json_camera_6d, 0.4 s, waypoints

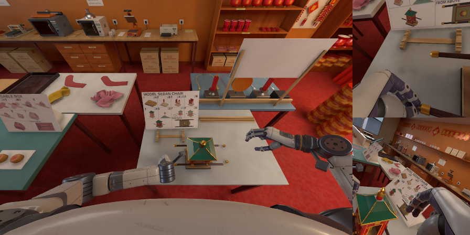R 352 119 538, -47 47 75, -65 -76 7, 44, tips 14 18 124, 24 76 125, 6 76 125, -10 40 66, -22 39 59. L -28 287 712, 34 59 73, 61 46 -65, 0, tips 15 -43 124, 23 -51 125, 6 -51 125, -10 -41 60, -22 -41 55. Base. Head 0 51. Camera 1612, 0 -63 -78
{"right": {"position": [0.352, 0.119, 0.538], "rotation": [-0.603, 0.450, -0.659, -0.646, -0.760, 0.072], "gripper": 0.044, "thumb": [0.014, 0.018, 0.124], "index": [0.024, 0.076, 0.125], "middle": [0.006, 0.076, 0.125], "ring": [-0.010, 0.040, 0.066], "little": [-0.022, 0.039, 0.059]}, "left": {"position": [-0.028, 0.287, 0.712], "rotation": [0.720, -0.665, 0.200, 0.606, 0.460, -0.649], "gripper": 0.000, "thumb": [0.015, -0.043, 0.124], "index": [0.023, -0.051, 0.125], "middle": [0.006, -0.051, 0.125], "ring": [-0.010, -0.041, 0.060], "little": [-0.022, -0.041, 0.055]}, "base": [0.000, 0.000, 0.000], "head": [0.001, 0.895]}

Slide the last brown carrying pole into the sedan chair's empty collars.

{"right": {"position": [0.352, 0.119, 0.539], "rotation": [-0.603, 0.449, -0.660, -0.648, -0.758, 0.076], "gripper": 0.054, "thumb": [0.015, -0.001, 0.125], "index": [0.019, 0.095, 0.126], "middle": [0.005, 0.051, 0.105], "ring": [-0.010, 0.040, 0.065], "little": [-0.021, 0.039, 0.059]}, "left": {"position": [-0.028, 0.287, 0.712], "rotation": [0.716, -0.668, 0.201, 0.611, 0.460, -0.644], "gripper": 0.000, "thumb": [0.015, -0.046, 0.122], "index": [0.023, -0.049, 0.124], "middle": [0.006, -0.049, 0.124], "ring": [-0.010, -0.040, 0.062], "little": [-0.021, -0.040, 0.054]}, "base": [0.000, -0.001, 0.000], "head": [0.002, 0.895]}
